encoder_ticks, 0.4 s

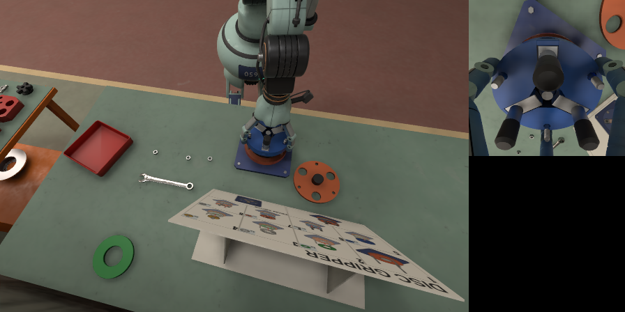R joints -1 20 103 0 47 13, 463 6 94, 0 0 -100, 98 -21 0, 125, tips 0 -70 147, 62 35 147, -62 35 147. Torso joints 224. Base. Camera 817 -82 614, -48 -1 -88, 1 100 -2
2039,2278,3217,2045,2587,2195,125,0,-70,147,62,35,147,-62,35,147,224,0,0,2048

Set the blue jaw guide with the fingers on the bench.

2039,2264,3215,2044,2601,2196,110,0,-33,147,13,7,141,-13,8,142,224,0,0,2048
